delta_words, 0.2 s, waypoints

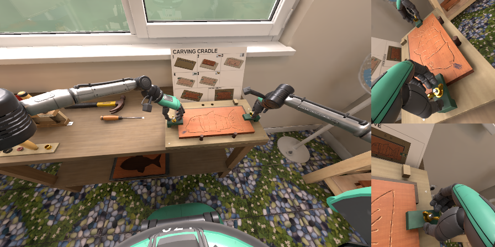R 355 462 429, 0 100 0, 46 -1 89, 34, tips 14 25 124, 20 77 125, 4 70 125, -12 77 121, -28 72 110. L -52 462 393, 0 100 0, -99 1 -16, 32, tips 16 -24 125, 22 -71 125, 4 -70 124, -13 -68 121, -28 -72 110. Base. Head -6 44. Camera 511, 1 79 62, 100 -1 0

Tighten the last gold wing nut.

R left 1 up 1 near 2 tipaway 0 close 4t500500500i501493500m500500500r500494501l500500500 L near 1 tipaway 0 close 1t499499500i500501500m500500500r500499500l500500500
